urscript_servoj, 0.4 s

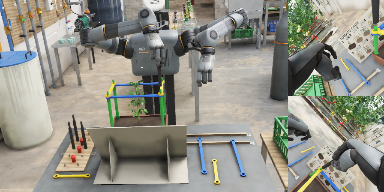R joints 105 48 -66 105 78 -82 66, 563 54 466, 7 2 -100, 96 28 7, 5, tips 17 34 122, 24 56 124, 6 57 124, -14 43 56. L joints 131 96 -121 127 87 -52 46, 558 246 351, 0 0 -100, -98 18 0, 14, tips 17 -25 108, 26 -68 109, 6 -44 75, -13 -41 67. Torso joints 545. Base. Camera 1913 137 910, -91 -11 -40, -9 99 -8
servoj([1.8392, 0.8419, -1.1488, 1.8277, 1.3662, -1.4349, 1.1453]) # right
rq_move(241) # right
set_thumb([0.017, 0.034, 0.122]) # right
set_index([0.024, 0.056, 0.124]) # right
set_middle([0.006, 0.057, 0.124]) # right
set_ring([-0.014, 0.043, 0.056]) # right
servoj([2.2799, 1.6734, -2.1123, 2.2092, 1.5182, -0.9017, 0.8075]) # left
rq_move(218) # left
set_thumb([0.017, -0.025, 0.108]) # left
set_index([0.026, -0.068, 0.109]) # left
set_middle([0.006, -0.044, 0.075]) # left
set_ring([-0.013, -0.041, 0.067]) # left
set_torso([0.545])
set_base([0.000, 0.000, 0.0000])

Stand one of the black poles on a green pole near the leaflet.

servoj([1.8080, 0.8492, -1.1638, 1.8662, 1.3305, -1.4168, 1.1697]) # right
rq_move(255) # right
set_thumb([0.020, 0.061, 0.110]) # right
set_index([0.023, 0.041, 0.117]) # right
set_middle([0.006, 0.043, 0.117]) # right
set_ring([-0.013, 0.043, 0.056]) # right
rq_move(217) # left
set_thumb([0.017, -0.024, 0.107]) # left
set_ring([-0.013, -0.041, 0.066]) # left
